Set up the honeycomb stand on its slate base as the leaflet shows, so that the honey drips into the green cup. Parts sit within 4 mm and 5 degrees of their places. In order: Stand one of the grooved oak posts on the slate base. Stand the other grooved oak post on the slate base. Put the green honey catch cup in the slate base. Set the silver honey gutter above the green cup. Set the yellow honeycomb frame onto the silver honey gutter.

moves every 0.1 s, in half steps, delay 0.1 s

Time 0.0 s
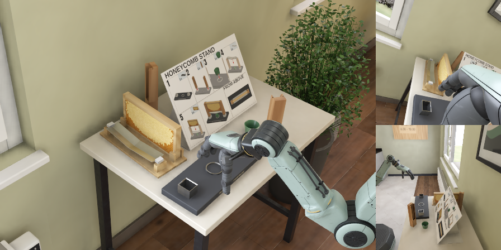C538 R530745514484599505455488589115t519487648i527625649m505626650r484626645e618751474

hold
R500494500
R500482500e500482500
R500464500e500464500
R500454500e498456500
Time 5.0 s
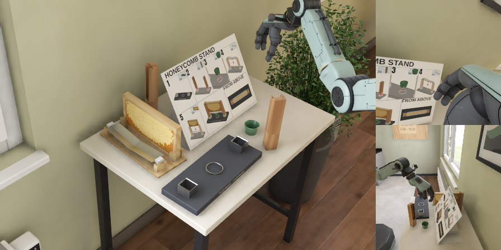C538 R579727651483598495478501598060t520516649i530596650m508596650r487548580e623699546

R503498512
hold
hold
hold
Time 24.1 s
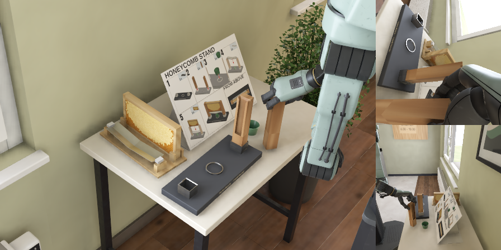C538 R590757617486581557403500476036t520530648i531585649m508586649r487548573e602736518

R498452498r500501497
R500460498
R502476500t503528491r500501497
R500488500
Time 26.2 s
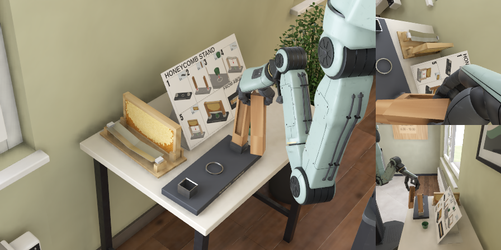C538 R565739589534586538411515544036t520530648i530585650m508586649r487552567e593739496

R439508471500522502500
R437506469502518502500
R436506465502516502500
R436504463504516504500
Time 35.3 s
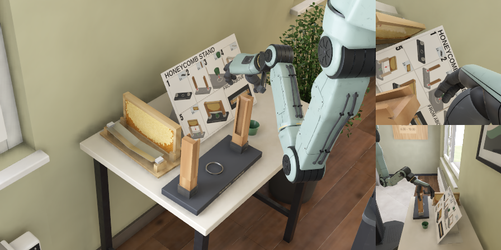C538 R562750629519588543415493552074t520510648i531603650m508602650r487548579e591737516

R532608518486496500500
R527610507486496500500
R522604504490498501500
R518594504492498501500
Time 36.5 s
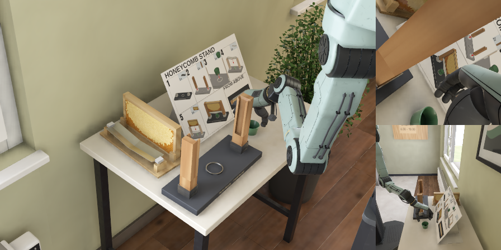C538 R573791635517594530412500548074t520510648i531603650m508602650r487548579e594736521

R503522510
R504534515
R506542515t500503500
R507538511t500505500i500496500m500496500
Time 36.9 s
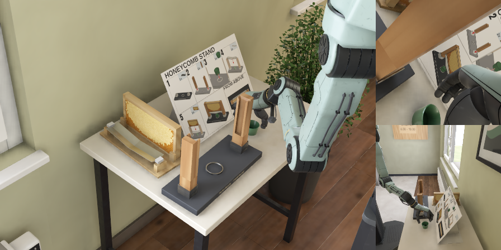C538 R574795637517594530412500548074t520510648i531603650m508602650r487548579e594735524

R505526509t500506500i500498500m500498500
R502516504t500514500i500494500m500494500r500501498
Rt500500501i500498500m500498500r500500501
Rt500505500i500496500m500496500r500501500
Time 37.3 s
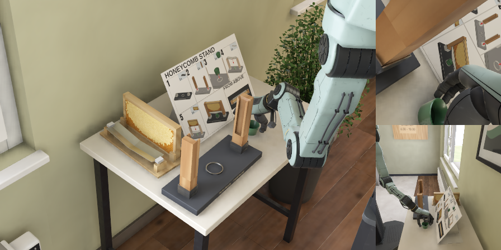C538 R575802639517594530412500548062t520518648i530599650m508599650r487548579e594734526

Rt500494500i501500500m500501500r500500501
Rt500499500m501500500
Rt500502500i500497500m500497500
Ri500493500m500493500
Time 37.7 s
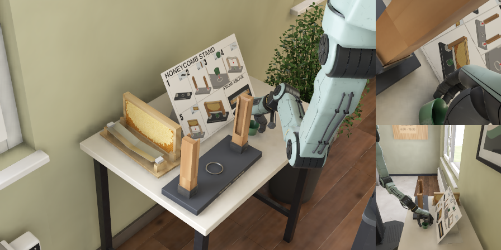C538 R575802639517594530412500548061t520517649i531597650m508597650r487549579e594734526

Rt500504500i500490500m500490500
Rt500504500i500495500m500495500
Ri500496500m499500500
Ri499499500m500499500
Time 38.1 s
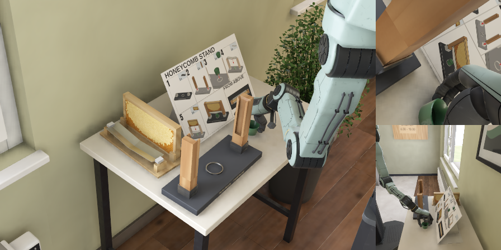C538 R575802639517594530412500548049t520521649i531588650m508590650r487549579e594734526

Rt500507499i499497499m500496499r500500497
Rt501511498i499495499m500494498r500500496
R500492500
R500480500t500511498i500493499m500493498r500500497
R500468500m500494499r500500497
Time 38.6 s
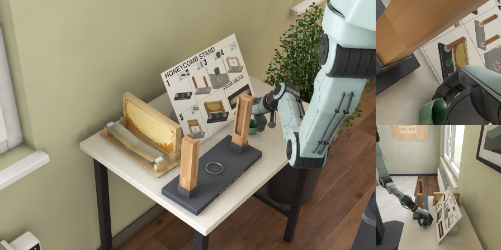C538 R575801639517594530412500548046t520523648i531588650m508589649r487549576e594734526

R500460500r500500497
R500462500i499495499m500494499r500501497
R500474500
R500488502r500501497
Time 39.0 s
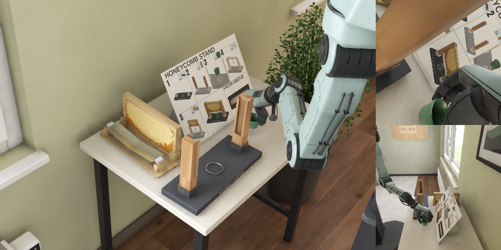C538 R575792639517594530412500548046t520523648i531587650m508588650r487549571e594734525

R500496502
R500498500r500501497
hold
hold
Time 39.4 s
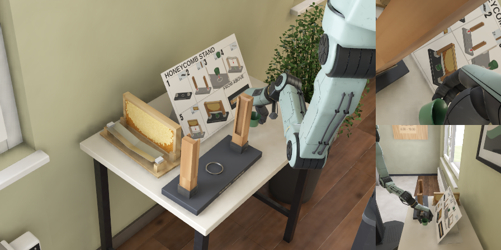C538 R575792639517594530412500548046t520523648i531587650m508588650r487550568e594734525

R494488501500496500500
R482468502500490500500
R464444502500484500500
R446424498498480500500
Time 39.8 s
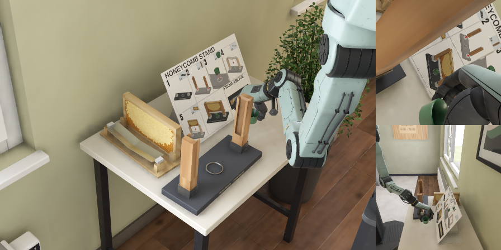C538 R570785639514594531409500541046t520523648i531587650m508588650r487551568e593734527

R432414492498478500500
R425414486498476500500
R422420473498474498500
R420426463498472498500
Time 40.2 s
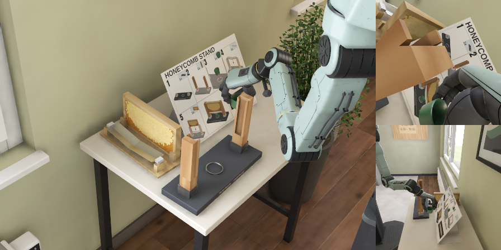C538 R554766636510594533403502524046t520523648i531587650m508588650r487551568e589732532

R421436447496468500500
R423448431496466500500
R433470416498464500500
R442492403498460502500
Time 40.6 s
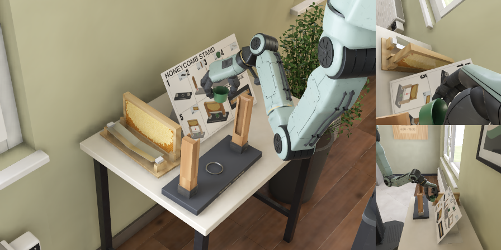C538 R539755624503594534400503502046t520523648i531587650m508588650r487551568e586732532

R459516397498460502500
R476536395498462502500
R491556398496464502500
R504570406496466502500
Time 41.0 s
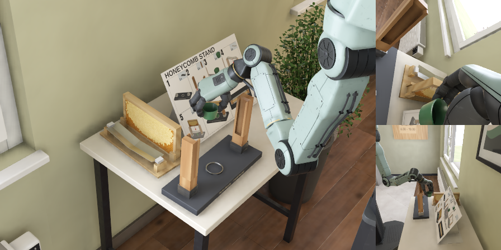C538 R531762598492594532405502470046t520523648i531587650m508588650r487551568e587736517

R515580415498470502500
R524586426498472502500
R527590441498474502500
R525586456498476502500
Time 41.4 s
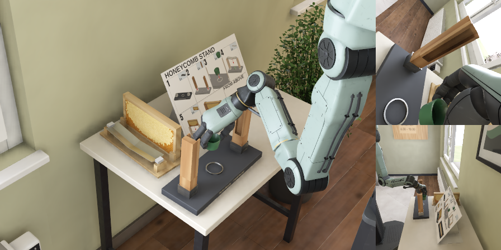C538 R535781581484594529414501449046t520523648i531587650m508588650r487551568e591739503

R517568474498482502500
R509544489500490500500
R504524496
hold
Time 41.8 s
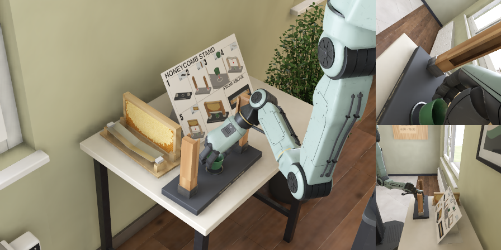C538 R537792578481594527419500442046t520523648i531587650m508588650r487551568e592739501

hold
R500500500
R500506500
R500512498500498500500
R500514498
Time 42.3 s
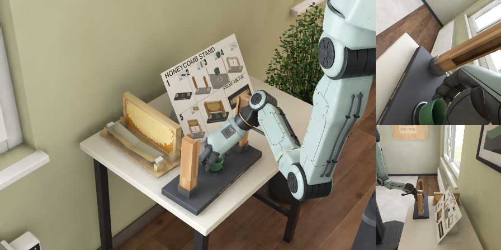C538 R537793578481594527419500442046t520523648i531587650m508588650r487551568e592739501

R500512500
R500510500
R500508500
hold
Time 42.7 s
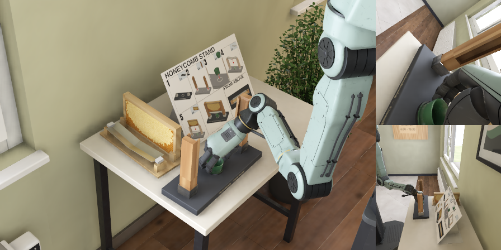C538 R537796578481594527419500441046t520523648i531587650m508588650r487551568e592739501

hold
R500500500
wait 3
Rt500507499i500497499m500496499r500501500
Rt500501500i500499500m500499500r500501500
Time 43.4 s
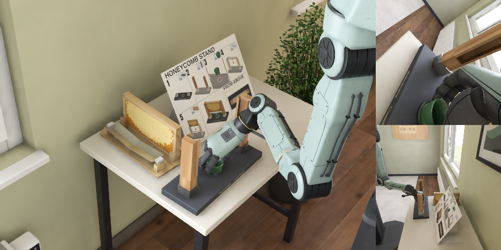C538 R537796578481594527419500441048t520521648i531588650m508589650r487551568e592739501

Rt500499500i500501500m500501500r500499500
Rr500499500
Rt500499500i500501500m500501500
Ri500501500m500501500
Rt500496500i500504500m500504500
Rt500496500i500506500m500505500r500499505
Rr500498507
Rt500499500r500498508
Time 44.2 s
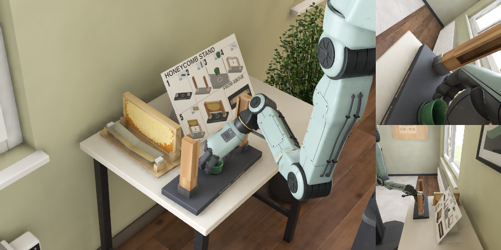C538 R537796578481594527419500441056t519518648i531592650m508594650r487550569e592739501

Rr500499507
hold
hold
R502490498t500498500i500503500m500502500r500500501
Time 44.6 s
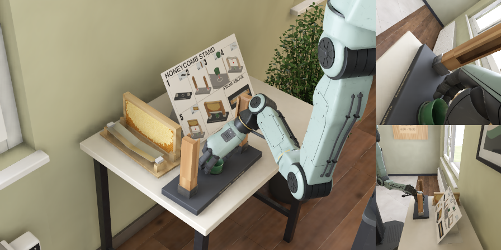C538 R537796578481594527419500441059t519517648i531595650m508595650r487548578e592739501

R502476496t500495500i500506500m500505500
R502464496
R502458496
R502464496
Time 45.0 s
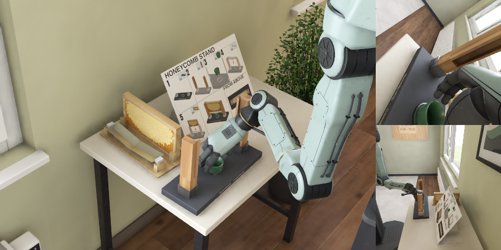C538 R538791577481594527419500441067t519513648i531600650m508599650r487548579e592739501

R502474498
R500488500
hold
hold
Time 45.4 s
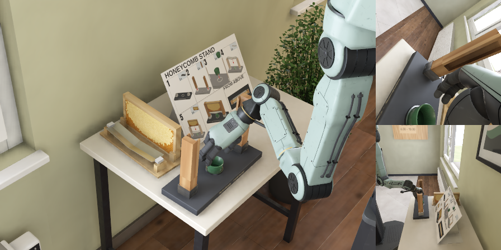C538 R538785577481594527419500441069t519512648i531600650m508600650r487548579e592739501

hold
Ri499501501m500499500
Rt500494501i497507501m499488497
Rt500485501i493512501m498465477
Rt501483500i493519499m499458455
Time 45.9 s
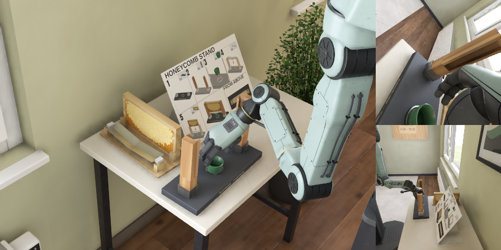C538 R538785577481594527419500441071t519508649i529605651m507591647r487548579e592739501

Rt501482498i493517498m501470452
Rt500489498i495510497
Ri497503499
Rm500499493
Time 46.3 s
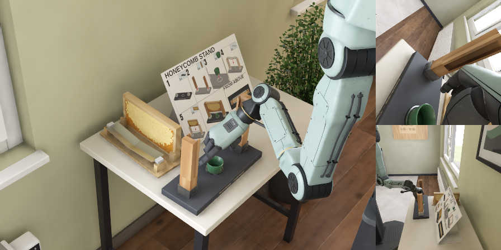C538 R538785577481594527419500441080t520488648i520622649m508552596r487548579e592739501

Rm500500495
hold
hold
R487488505496510502500t500507501i500497501
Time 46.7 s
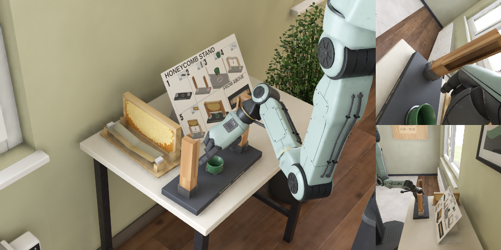C538 R538785577481594527419500441082t520487647i520624649m508552590r487548579e592739501

R473476509490520503500t500511501i500493501
R460468512485532504500t500512501i500491501
R452464515481544508500t500511500i500491500
R448464516481548510500t500511500i500491500
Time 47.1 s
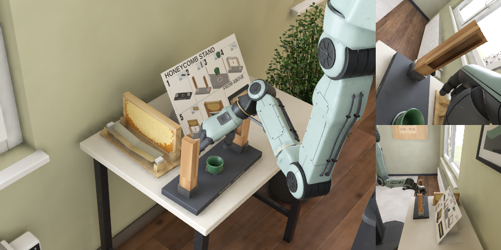C538 R530779579483596520408492463062t520501649i520613650m508552590r487548579e591739502

R446464516483550512500t500511500i500490500
R446468514482552514500t500506500i500490500
R448470514484552516500t500504500i500491500
R450474513488552517500t500503500i500496500
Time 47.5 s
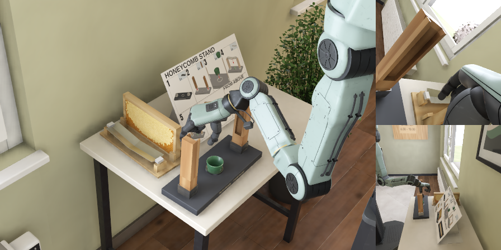C538 R519772582482597514402482498047t520511649i520602650m508552590r487548579e591739502

R452478513488552515500t500504500i500497500
R455484511490548515500i500497500m500500499
R459486509492546515500t499500500i500499500
R463490508494542513500t500502500i500498500
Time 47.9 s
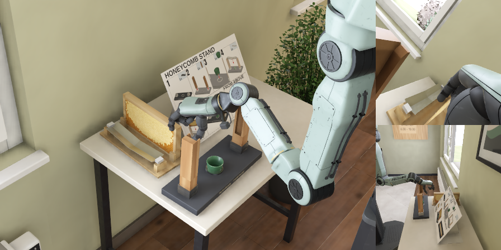C538 R508768584476596513411473536041t520514649i520597650m508552590r487548579e592739498

R465492508495540511500t500501500i500501500
R469494507495538509500
R471496507497536508500t500499500
R473498507497534508500
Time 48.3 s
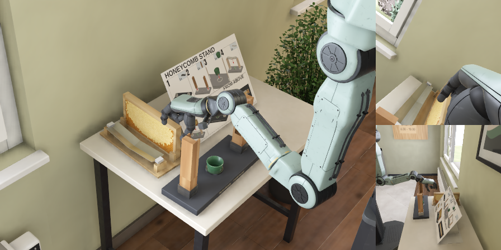C538 R501766586473595515428470563041t520515649i520597650m508552589r487548579e593739496

R473500505497532508500
R475502505495532506500
R475502507495532506500
R473502507495532506500
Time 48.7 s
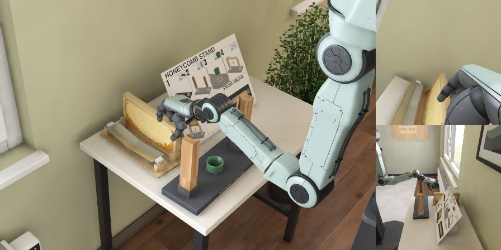C538 R495766588473594519448469580041t520514649i520598650m508552589r487548579e591739497

R473504507495534508500
R473504507495536508500
R473508507493538507500
R471510511493540507500
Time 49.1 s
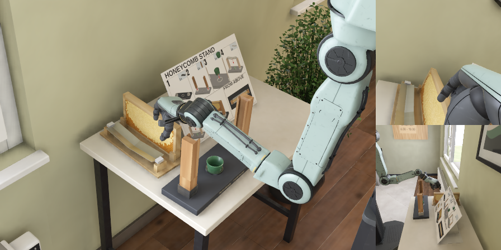C538 R488767590473594522477471593041t520514649i520598650m508552589r487548579e584738501

R468514513491544507500
R468518513489546509500
R468522513491548511500
R468526515491550513500
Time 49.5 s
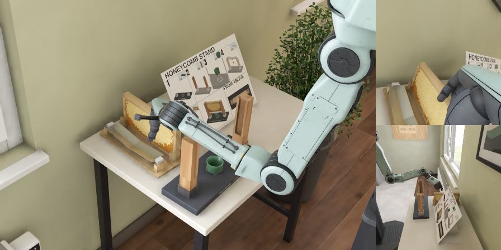C538 R482771592475594524508477597041t520514649i520598650m508552589r487548579e574737506

R470528517489552513500
R472532517488552515500
R472536517492550515500
R478538518494546515500
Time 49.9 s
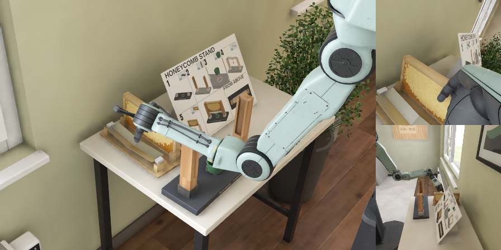C538 R475779597474592528552489584041t520514649i520598650m508552589r487548579e554729514

R482536516494542513500
R487530513495528509500
R491522511497512506500
R497514506498504502500
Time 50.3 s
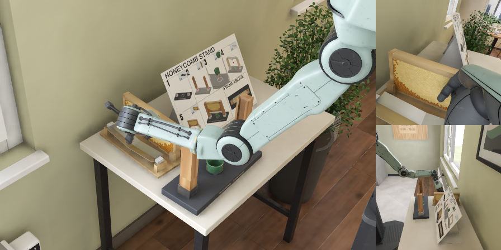C538 R471785600474591531570495571041t520514649i520598650m508552589r487548579e545723519

hold
R500498500
hold
R498502502
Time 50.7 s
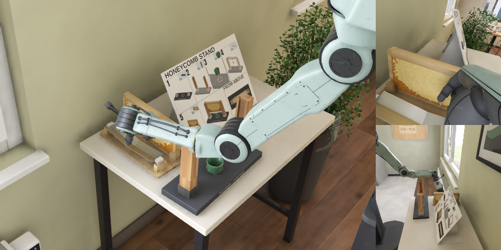C538 R471786600474591531571496571041t520514649i520598650m508552589r487548579e543722520

R495512506
R493526509
R489540513
R484544514
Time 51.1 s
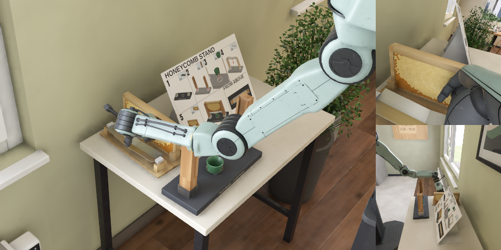C538 R470791602474591531571496571041t520514649i520598650m508552589r487548579e541720521

R487536513
R491526507t500502500i500499500
R496514504t500503500i500497500
R500506502t500507500i500493500m500500498r500501498
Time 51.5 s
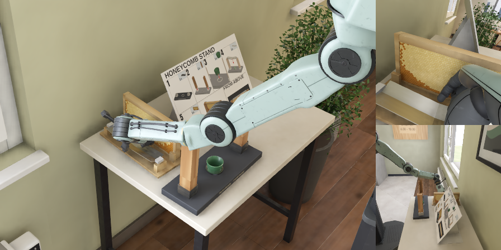C538 R467798604474591531571496571040t520515649i520597650m508552589r487548579e533713526

Rt500501500i500499500m500500501r500500501
Rt500498500m500500501r500500501
hold
hold
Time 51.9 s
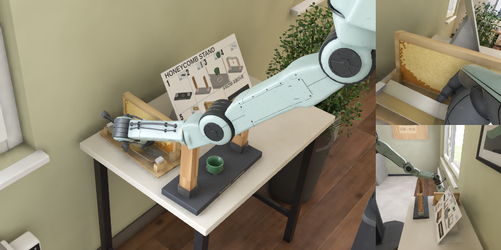C538 R467799604474591531570496571039t519516649i520595650m508552590r487548580e532712526

Rt500502500i500498500
Rt500506500i500495500
Rt500509500
Rt500504500i500495500
Rt500501500i500497500
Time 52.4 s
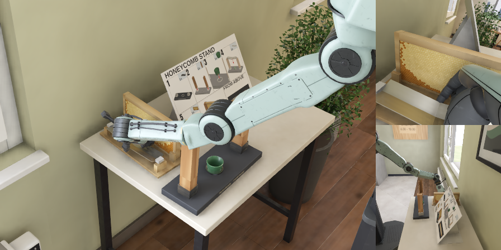C538 R467799604474591531570496571033t519521649i520592650m508552590r487548580e532712526

R500500500t500504499i500493499m500500498r500500498
Rt501506499i501491499m500500496r500500496
R500496500
R500490500t501508499i501491499m500500496r500500496
R500476500t500509499m500500496r500500497
R500464500m500500496r500500497
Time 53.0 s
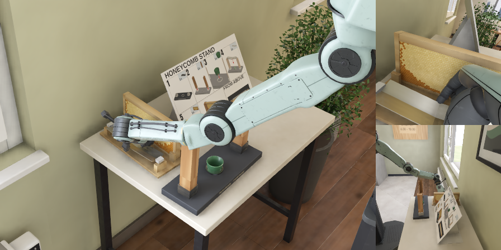C538 R468798604474591531571496571032t520520649i520590650m508552585r487548575e533713526

R500456498m500500496r500501497
R500454500
R500466500m500500496r500501497
R500480500
